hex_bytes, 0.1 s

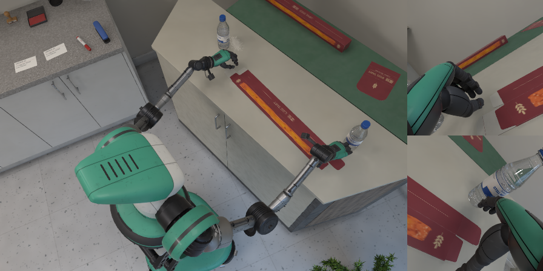R 433 1360 514, 9 99 -7, 82 -3 58, 96, tips 15 -22 118, 21 115 119, 4 117 119, -13 117 116, -28 113 96. L 36 1358 1027, 54 82 16, -70 55 -46, 6, tips 15 -36 125, 21 -57 126, 4 -58 126, -12 -58 122, -28 -60 109. Base. Camera 1413, -8 90 42, 100 9 0

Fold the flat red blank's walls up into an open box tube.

8BD7D980887B847807000800800800800800800800800800800800800800800800800800800800800800EFA800800800800800800800800800800800800800800800800800800
